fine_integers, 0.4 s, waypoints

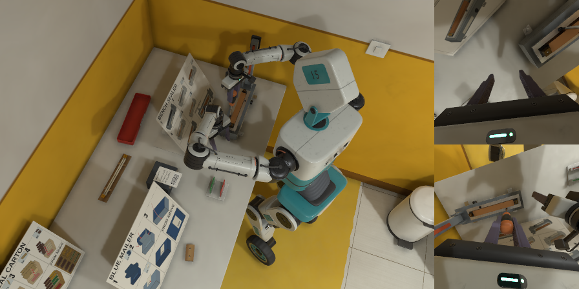R 478 40 229, 0 0 -100, -6 100 0, 29. L 390 187 77, -15 -11 -98, -5 -99 11, 72. Base. Camera -275 925 1788, 34 -36 -87, -68 -73 4
47792,3986,22891,-990,31382,35,2860,38986,18664,7670,30210,-857,-2282,7185,0,0,0

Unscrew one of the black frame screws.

47837,4044,22709,-13663,28278,67,18,39067,18740,7755,30173,-796,-2271,7185,-1,2,4
